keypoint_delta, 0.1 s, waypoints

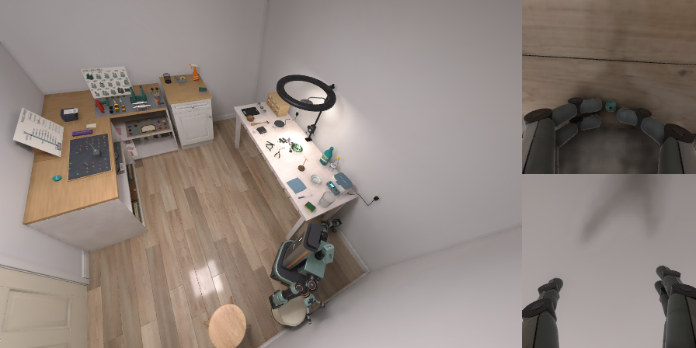R 638 1631 12, 55 39 -74, 81 -5 58, 126, tips 0 -75 146, 12 74 147, -12 74 147. L 1302 2372 946, 8 100 0, -45 4 89, 18, tips 0 18 130, 12 -17 131, -12 -17 131. Base. Camera 2374, 11 80 60, 99 -14 0

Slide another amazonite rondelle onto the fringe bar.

R500500499500500500500500500 L500504500502499496498499504t500500500i500500500m500500500 B501500500
